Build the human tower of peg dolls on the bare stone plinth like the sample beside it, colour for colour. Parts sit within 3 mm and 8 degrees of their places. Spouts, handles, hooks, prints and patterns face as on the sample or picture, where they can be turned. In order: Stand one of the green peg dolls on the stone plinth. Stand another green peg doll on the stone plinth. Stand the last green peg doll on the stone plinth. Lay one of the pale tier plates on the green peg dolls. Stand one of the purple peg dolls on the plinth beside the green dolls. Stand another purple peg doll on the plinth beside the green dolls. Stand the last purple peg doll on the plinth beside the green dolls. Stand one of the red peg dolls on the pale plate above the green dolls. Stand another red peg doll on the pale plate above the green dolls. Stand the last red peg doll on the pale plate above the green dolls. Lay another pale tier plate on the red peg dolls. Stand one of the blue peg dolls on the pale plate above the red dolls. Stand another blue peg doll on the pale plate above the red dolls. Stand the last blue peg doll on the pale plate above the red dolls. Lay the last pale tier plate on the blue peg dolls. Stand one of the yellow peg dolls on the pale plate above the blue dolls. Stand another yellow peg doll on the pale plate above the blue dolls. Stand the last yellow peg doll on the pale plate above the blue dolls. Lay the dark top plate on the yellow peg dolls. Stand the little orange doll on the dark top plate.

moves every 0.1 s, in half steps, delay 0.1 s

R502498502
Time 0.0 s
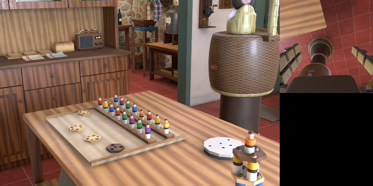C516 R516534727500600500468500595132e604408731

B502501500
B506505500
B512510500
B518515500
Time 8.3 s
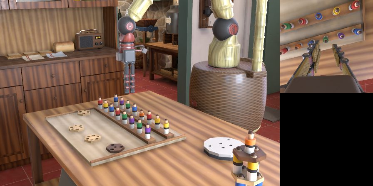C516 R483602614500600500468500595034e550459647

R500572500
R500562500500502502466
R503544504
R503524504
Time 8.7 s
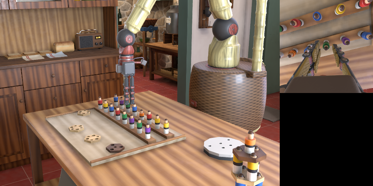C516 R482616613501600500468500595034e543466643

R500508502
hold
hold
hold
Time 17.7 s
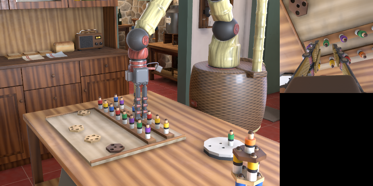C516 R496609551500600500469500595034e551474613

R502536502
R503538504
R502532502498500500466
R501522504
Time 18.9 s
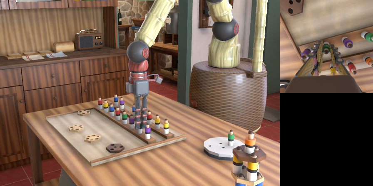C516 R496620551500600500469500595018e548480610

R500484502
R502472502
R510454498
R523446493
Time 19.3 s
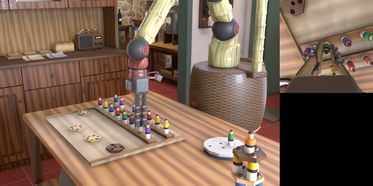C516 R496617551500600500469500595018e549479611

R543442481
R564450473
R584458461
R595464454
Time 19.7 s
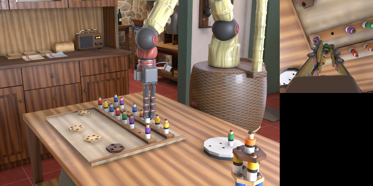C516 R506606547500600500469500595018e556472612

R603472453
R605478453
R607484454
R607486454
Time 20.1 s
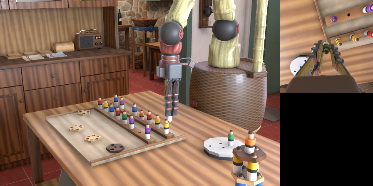C516 R527602536499600500469500595018e567468609

R605488453
R604488451
R606490450
R605490453
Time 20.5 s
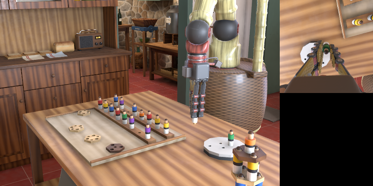C516 R549600526499600500469500595018e578467605

R594492459
R579494466
R555498477
R534502487
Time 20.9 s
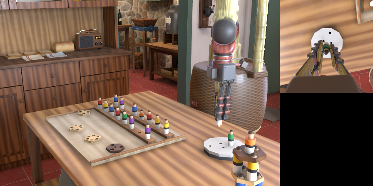C516 R567599517499600500469500595018e587468601

R516502497
R504498501
hold
hold
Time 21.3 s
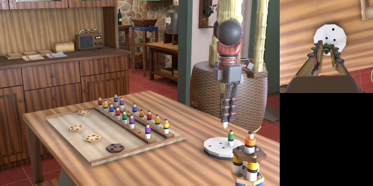C516 R570600516500600500469500595018e589469599

R501506504
R503520504
R503544504
R501560504500500502500
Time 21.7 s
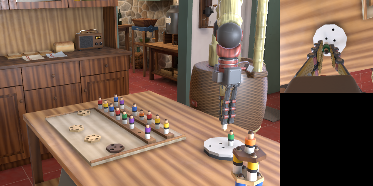C516 R570603516500600500469500595018e588470598

R501566504
R500558502
R501540504
R501524504
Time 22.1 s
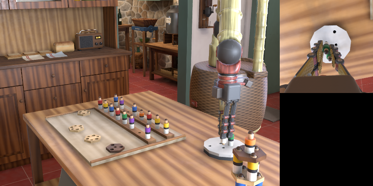C516 R570617516499600501469499595018e588477593

R503512504
R503510504
hold
R500500502
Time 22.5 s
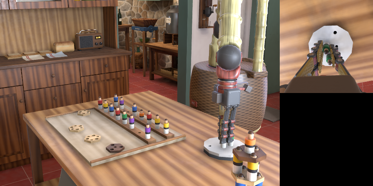C516 R570620516499600500469500595018e587479592

hold
hold
R500496502500500500510
hold
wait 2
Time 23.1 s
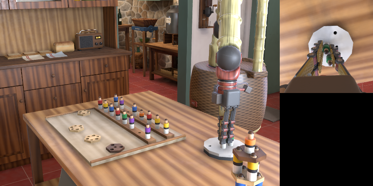C516 R570620516499600500469499595018e587479591

hold
hold
R502494502
R503484504
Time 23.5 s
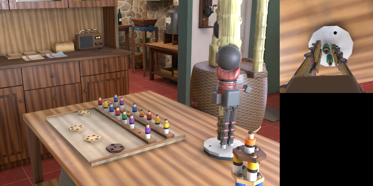C516 R570620516499600500469499595028e587479591

R501472504
R501454504
R497442505500498500506
R486442513
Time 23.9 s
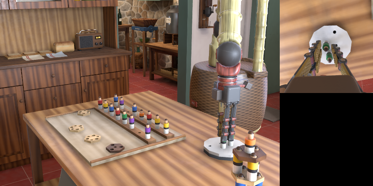C516 R570616516499600500469500595028e588477593

R468452525500494500500
R445466542502486500500
R427474551500478500500
R414482560500472500500
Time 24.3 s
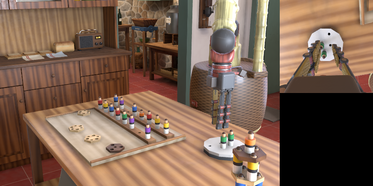C516 R563606520499600500464500593034e585470599

R409488565500468500500
R407492567500466502500
R407496567500464502500
R409496565500462502500
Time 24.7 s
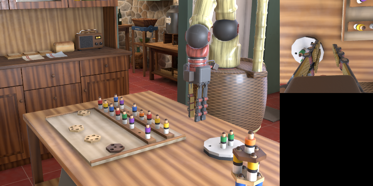C516 R545604533500600500444500583034e577466607

R407498566502462502500
R407500566502460502500
R409500565500460502500
R409500567500462502500
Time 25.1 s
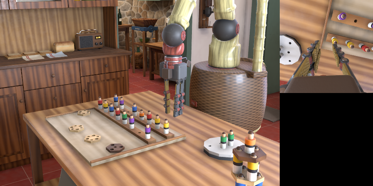C516 R525604546500600500424500565034e567466613

R407500567500462502500
R407500566500462502500
R407502566500464502500
R407502566500466502500
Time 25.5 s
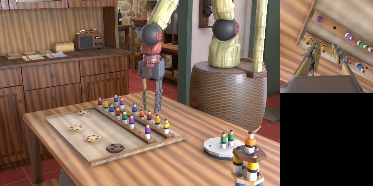C516 R506605559501600500409501542034e558466619

R409502565500468502500
R420502559500472502500
R435504550500478502500
R454504534
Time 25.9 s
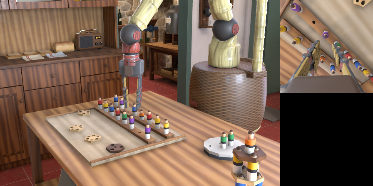C516 R487606572501600499402501520034e548469625

R472504522500496502500
R490502510
hold
hold
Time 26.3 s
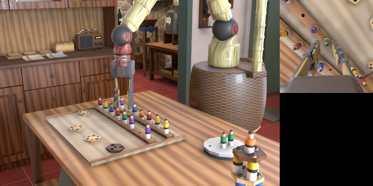C516 R480608577501600500401501515034e544471627

hold
R501504504
R500512502
R500526502
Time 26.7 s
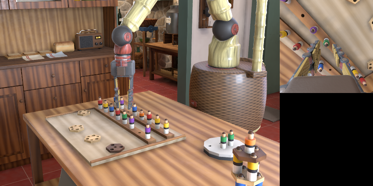C516 R480608577500600500401500515034e544471627

R500536502
R502540502
R500532502500500500466
R503522504
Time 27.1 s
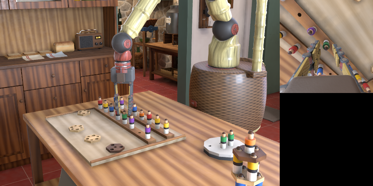C516 R480616577500600500401500515034e541475625

R503514504
R502504502
hold
hold
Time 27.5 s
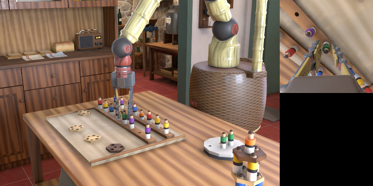C516 R480620577500600500401500515026e540478624

hold
hold
hold
R501486504
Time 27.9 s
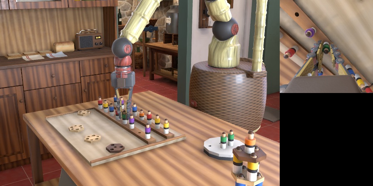C516 R480620577500600500401500515018e540478624

R503472504
R508452498
R517440493
R533436483500494500500
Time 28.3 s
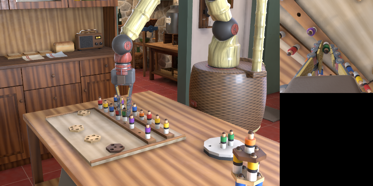C516 R481615577500600500401500515018e542475625

R551442471500488500500
R570452462500480500500
R581462455500476500500
R592472449500470498500
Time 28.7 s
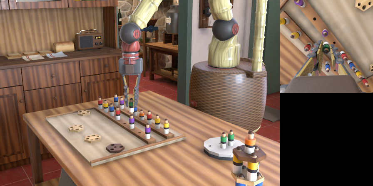C516 R490604571499600500400499507018e551467625

R599478445500466498500
R603486445500464498500
R603490445500462498500
R603494445500460498500
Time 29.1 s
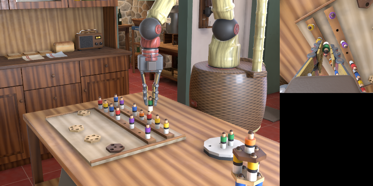C516 R510600559499600500401499484018e562463621

R601492443500460498500
R603494443500460498500
R603494443500460498500
R603496445500462498500
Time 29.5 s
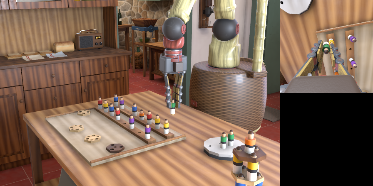C516 R531599547500600501410500457018e572462616

R603496445498464498500
R603496443498464498500
R599496444498466498500
R590498449500472498500
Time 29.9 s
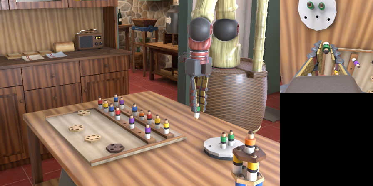C516 R552599535500600501425500434018e581462610

R577500458500480498500
R553502471500488498500
R531502484498494498500
R513500495
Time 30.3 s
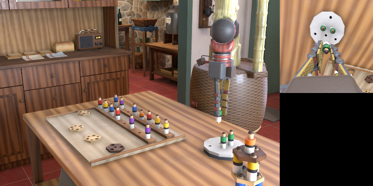C516 R568599526500600501436501423018e588464605

hold
hold
hold
R502506502
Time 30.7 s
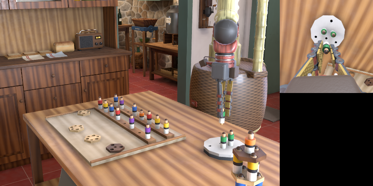C516 R569600525501600500436501423018e589465605

R502520502
R501542504
R499560504
R499566504
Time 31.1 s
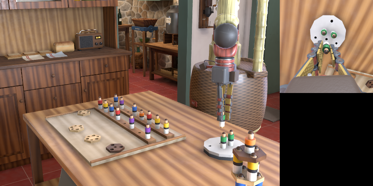C516 R569605525501600501436501423018e588467602

R501560504
R502540502
R503524504
R501512504
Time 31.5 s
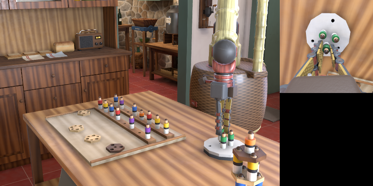C516 R569617525501600501436501423018e587474597

R501510504
hold
hold
hold
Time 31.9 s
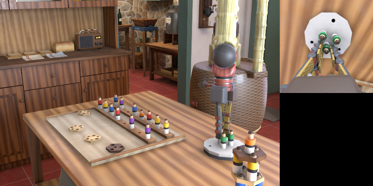C516 R569620525501600500436501423018e586475596

hold
hold
R501496504500500502510
hold
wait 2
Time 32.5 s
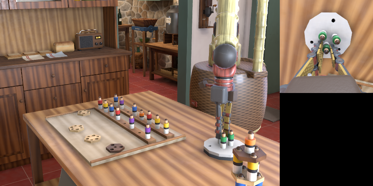C516 R569620525500600500436500423019e587475596

R502498502
hold
R502494502
R500484502
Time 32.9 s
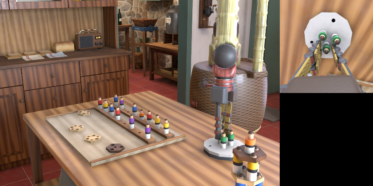C516 R569620525500600501436500423028e587476596

R500470502
R501452504
R496438503500500500540
R485436505500500500540
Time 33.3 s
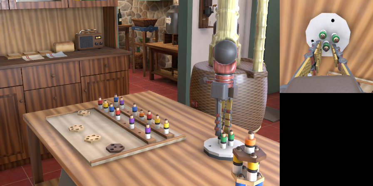C516 R569615525500600500436500423028e587473598

R467444507500500500540
R443458509500500500540
R419470514500498500540
R402482518500498500540
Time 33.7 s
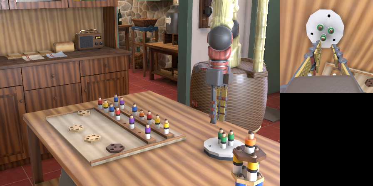C516 R563604526500600500437500423030e585467603

R391488518500498500538
R388496520500496500500
R386502521
R386506521500496502500
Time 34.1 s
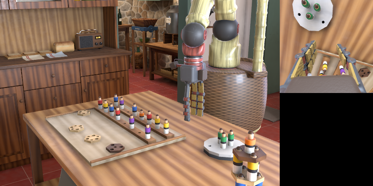C516 R541602529501600500438501421062e574469605

R386508521500496502500
R386508521498496502500
R386508521498496502500
R386508521
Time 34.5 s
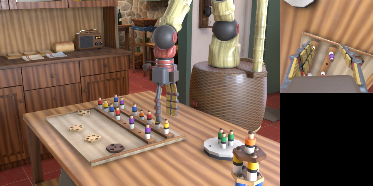C516 R517605533501600500440501420074e562474605

R385508519500496502500
R387510518
R388510520498496502500
R388510520498496502500
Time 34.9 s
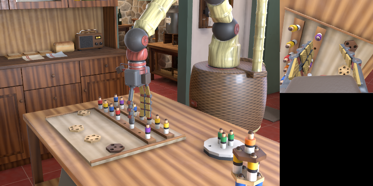C516 R493607536501600501442501418074e549482606

R386510521
R388514520498498502500
R390520520498496502500
R404524517
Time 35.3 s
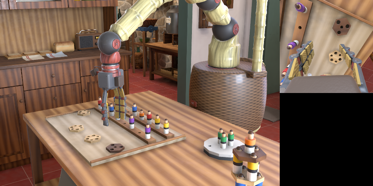C516 R469610540501600500444501417074e536494606

R421526514
R451524510
R475518507
R495508503
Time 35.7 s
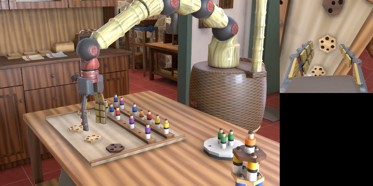C516 R452616543501600500445501416074e526508607

hold
R505496503500500502500
hold
hold
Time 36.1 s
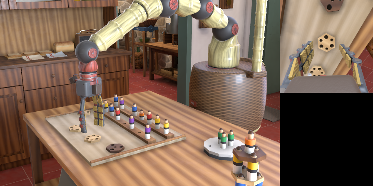C516 R451618543500600500445500416074e526509607

hold
R502496502
hold
hold
R502494502
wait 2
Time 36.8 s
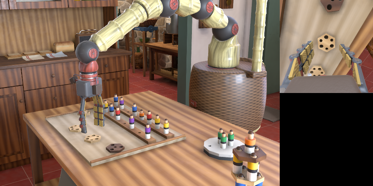C516 R451618543500600500445500416074e526509607

hold
R502506502
R502518502
R502534502
R502540502500500502460
